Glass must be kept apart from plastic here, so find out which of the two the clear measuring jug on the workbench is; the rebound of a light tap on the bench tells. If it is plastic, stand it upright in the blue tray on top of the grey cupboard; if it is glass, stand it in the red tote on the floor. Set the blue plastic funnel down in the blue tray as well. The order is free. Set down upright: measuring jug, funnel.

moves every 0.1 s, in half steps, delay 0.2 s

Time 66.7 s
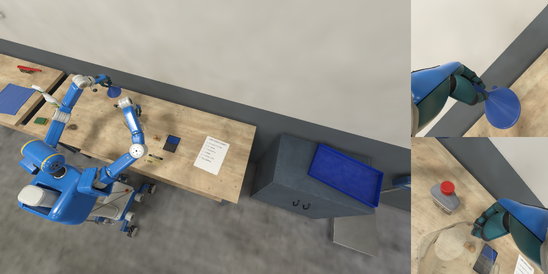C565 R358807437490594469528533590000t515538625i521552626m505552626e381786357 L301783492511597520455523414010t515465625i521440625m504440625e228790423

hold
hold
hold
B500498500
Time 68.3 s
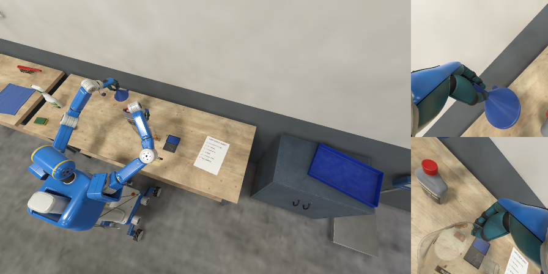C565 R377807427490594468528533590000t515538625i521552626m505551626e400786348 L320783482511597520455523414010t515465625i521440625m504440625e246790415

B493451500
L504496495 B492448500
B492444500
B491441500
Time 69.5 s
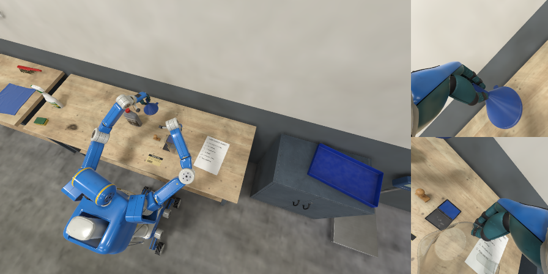C565 R445807394490594468528533590000t515538625i521552626m505552626e470786314 L389783449511597520455523414010t515465625i521440625m504440626e316790381

B489423500
B488421500
B488422500
B488420500
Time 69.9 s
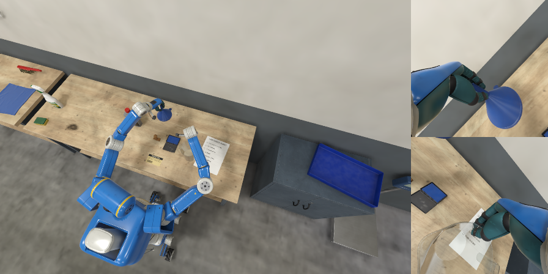C565 R470807382490594469528533590000t515538625i521552626m505551626e491786304 L413783437511597520455523414010t515465625i521440625m504440626e337790370

B488421500
B488419500
B488419500
B488419500
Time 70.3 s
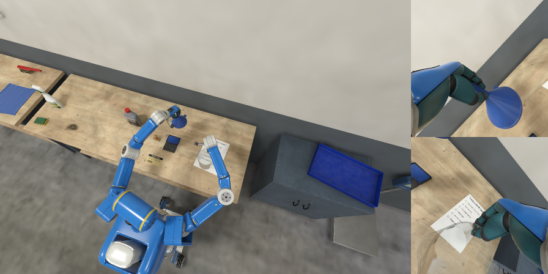C565 R500807367490594469528533590000t515538625i521552626m505551626e520786289 L443783422511597520455523414010t515465625i521440625m504440626e367790356

B488419500
B488421500
B488421500
B488421500
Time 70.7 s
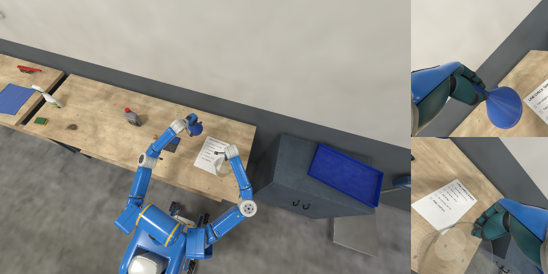C565 R530807352490594469528533590000t515538625i521552626m505552626e550786275 L474783408511597520455523414010t515465625i521440625m504440626e397790341

B489422499
B489423499
B489425500
B489427500
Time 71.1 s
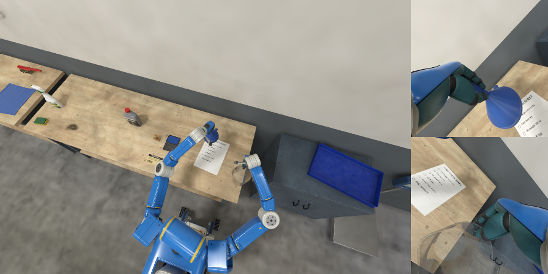C565 R559807338490594469528533590000t515538625i521552626m505551626e580786261 L503783394511597520455523414010t515465625i521440625m504440626e426790327

B489429500
B490431500
B490433500
B490435500
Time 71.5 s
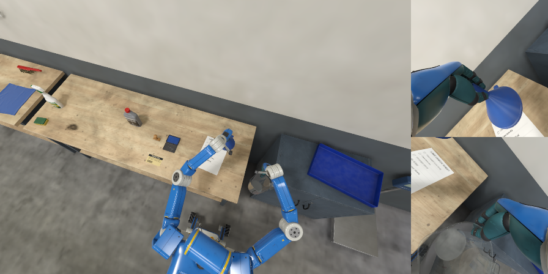C565 R587807325490594469528533590000t515538625i521552626m505552626e607786247 L530783380511597520455523414010t515465625i521440625m504440626e454790314

B490437500
B491440500
B492442500
Lt501489496m500504498 B492444500
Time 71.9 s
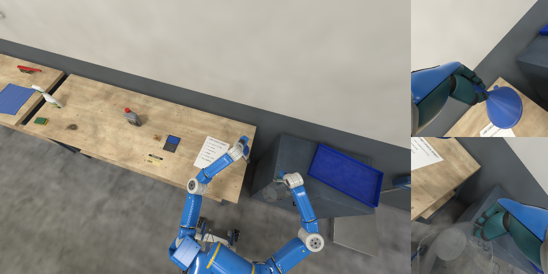C565 R614807312490594469528533590000t515538625i521552626m505552626e637786232 L557783367511597520455523414010t515465625i521440625m504440626e483790299

B492448500
B493452500
B493454500
B494458500
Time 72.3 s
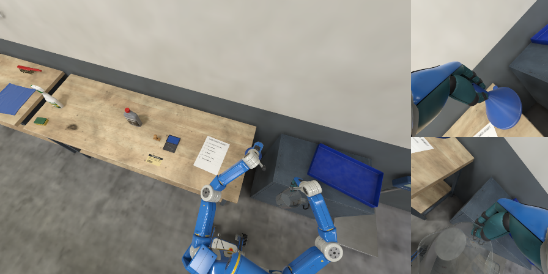C565 R634807302490594469528533590000t515538625i521552626m505552626e657786223 L577783357511597520455523414010t515465624i521440625m504441625e503790290

B494461500
B495465500
B495468500
B496472500
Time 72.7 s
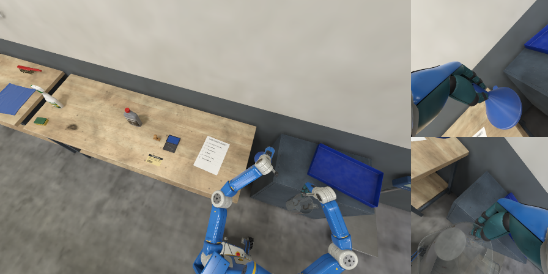C565 R647807296490594469528533590000t515538625i521552626m505552626e668785217 L590783351511597520455523414010t515465624i521440625m504441625e515790284

B496475499
B497480500
B498484500
B498487500
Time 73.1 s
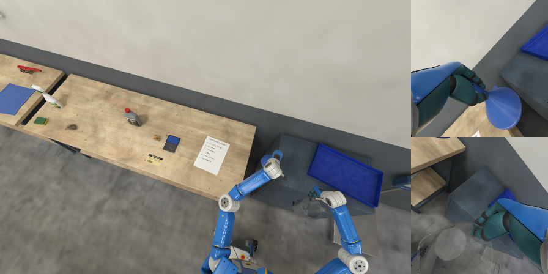C565 R658807290489594469528533590000t515538625i521552626m505552626e681785211 L601783346511597520455523414010t515465624i521440625m504441625e527790278

B499491500
hold
B501497500
B505493500
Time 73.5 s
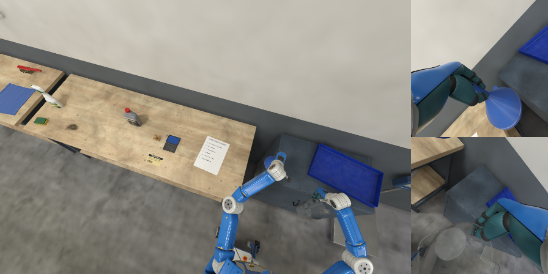C565 R661807289490594469528533590000t515538625i521552626m505551626e684785210 L605783344511597520455523414010t515465624i521440625m504441625e531790276

B511486500
B517478500
B523470500
B528463500
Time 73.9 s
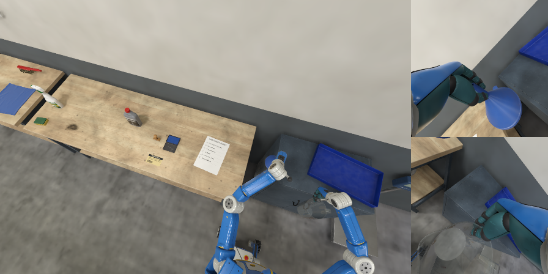C565 R663806290490594469528533590000t515538625i521552626m505551626e688786210 L606782346512597520455524414010t515465624i521440625m504441625e534790277

Lt500488497 B533458500
B537453500
B541449500
B543445500
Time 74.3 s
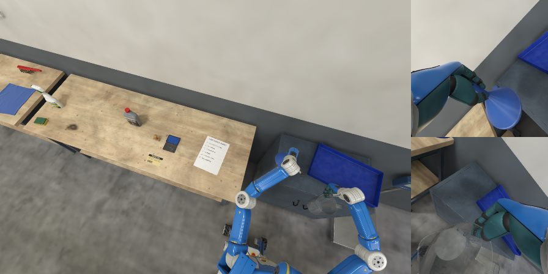C565 R687807298490594469528533590000t515538625i521552626m505552626e711786218 L630783353511597520455523414010t515465625i521440625m504441625e557790285

B544443500
B545443500
B546442500
B545443500
